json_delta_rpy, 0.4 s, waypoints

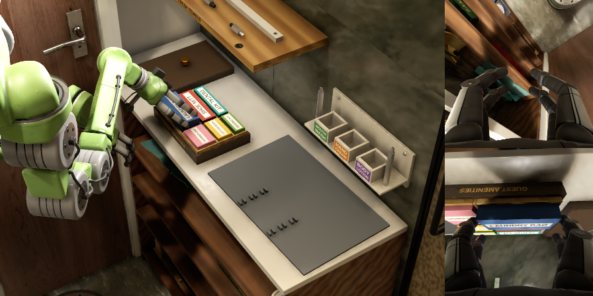R 522 180 883, 63 2 -77, -4 100 -1, 126, tips 18 -76 146, 18 75 146, -18 70 147, -18 -71 147. L 349 204 741, 37 1 -93, -70 66 -27, 37, tips 18 26 147, 18 -26 147, -18 -26 147, -18 26 147. Base. Camera -105 -1255 2152, 35 65 -68, 88 -48 -1

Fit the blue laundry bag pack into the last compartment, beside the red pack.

{"right": {"position": {"x": -0.8, "y": -0.3, "z": -7.2}, "rotation": {"roll": -0.1, "pitch": 0.0, "yaw": 0.0}, "grip": 0.94, "thumb": {"thumb_x": 0.0, "thumb_y": 3.2, "thumb_z": 1.4}, "index": {"index_x": 0.0, "index_y": -4.4, "index_z": 1.7}, "middle": {"middle_x": 0.0, "middle_y": -0.9, "middle_z": 0.0}, "ring": {"ring_x": 0.0, "ring_y": -0.1, "ring_z": 0.2}}, "left": {"rotation": {"roll": 0.1, "pitch": 0.0, "yaw": 0.0}, "grip": 0.30, "thumb": {"thumb_x": 0.0, "thumb_y": 0.4, "thumb_z": 0.0}, "index": {"index_x": 0.0, "index_y": -0.2, "index_z": 0.1}, "middle": {"middle_x": 0.0, "middle_y": -0.2, "middle_z": 0.1}, "ring": {"ring_x": 0.0, "ring_y": 0.2, "ring_z": 0.1}}, "base": {"forward": 0.0, "left": 0.1, "turn_left": 0.0}}
